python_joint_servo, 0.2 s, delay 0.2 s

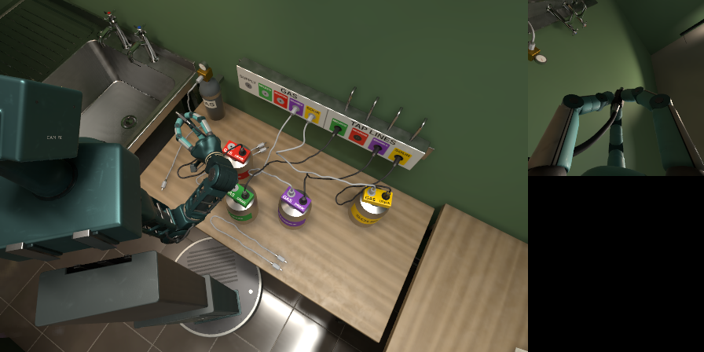R joints 75 0 139 70 -110 -63, 364 -137 505, 88 43 18, -28 19 94, 12, tips 0 -12 150, 15 9 151, -11 7 150. Torso joints 822. Base. Camera -214 -284 1293, 40 -6 -91, -19 -98 -2
arm.servo_j([1.308, -0.009, 2.434, 1.220, -1.916, -1.103])
arm.gripper.move(0.012)
arm.move_thumb(0.000, -0.012, 0.150)
arm.move_index(0.015, 0.009, 0.151)
arm.move_middle(-0.011, 0.007, 0.150)
torso.move(0.822)
base.move(0.000, 0.000, 0.000)

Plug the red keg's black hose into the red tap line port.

arm.servo_j([1.598, 0.081, 2.431, 1.288, -1.914, -1.015])
arm.gripper.move(0.046)
arm.move_thumb(0.000, 0.024, 0.120)
arm.move_index(-0.029, -0.017, 0.102)
arm.move_middle(0.031, -0.018, 0.101)
